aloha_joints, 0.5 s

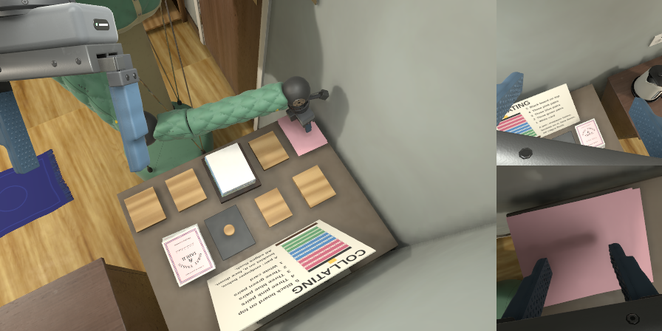R joints 30 -8 -57 84 21 -89 -17, 646 335 873, 15 25 -96, 97 -23 9, 60. L joints 120 13 -90 97 80 -67 43, 760 -238 1591, 62 -38 -69, -67 -71 -21, 110. Torso joints 873. Base. Camera 946 -196 1859, -28 25 -93, 64 77 2
[2.094, 0.230, -1.564, 1.685, 1.399, -1.167, 0.751, 1.00, 0.527, -0.135, -0.992, 1.462, 0.367, -1.555, -0.293, 0.55, 0.873, 0.000, 0.000, 0.000]

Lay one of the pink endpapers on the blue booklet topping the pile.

[2.092, 0.229, -1.565, 1.681, 1.399, -1.166, 0.748, 1.00, 0.560, -0.158, -1.358, 1.514, -0.213, -1.721, -0.057, 0.18, 0.873, 0.000, 0.000, 0.000]
